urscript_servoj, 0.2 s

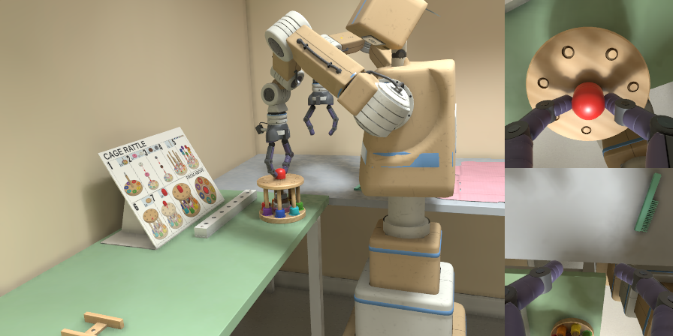R joints 145 46 -127 121 -76 31 -25, 333 -336 201, 1 0 -100, -100 -2 -1, 52, tips 0 -34 146, 0 34 146. L joints 133 -12 -126 91 -44 38 -93, 367 22 143, 1 0 -100, -34 -94 0, 28, tips 0 22 145, 0 -22 146. Torso joints 447. Base. Camera -115 1278 495, 40 -88 -24, -91 -40 -7
servoj([2.5349, 0.8108, -2.2252, 2.1091, -1.3306, 0.5395, -0.4306]) # right
rq_move(150) # right
set_thumb([0.000, -0.034, 0.146]) # right
set_index([0.000, 0.034, 0.146]) # right
servoj([2.3129, -0.2019, -2.1923, 1.5963, -0.7661, 0.6598, -1.6298]) # left
rq_move(199) # left
set_thumb([0.000, 0.022, 0.145]) # left
set_index([0.000, -0.022, 0.146]) # left
set_torso([0.447])
set_base([0.000, 0.000, 0.0000])

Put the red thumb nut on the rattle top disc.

set_thumb([0.000, -0.035, 0.146]) # right
servoj([2.3078, -0.2027, -2.1916, 1.5968, -0.7670, 0.6589, -2.1451]) # left
rq_move(229) # left
set_thumb([0.000, 0.010, 0.141]) # left
set_index([0.000, -0.005, 0.140]) # left
set_base([0.000, 0.000, 0.0002])
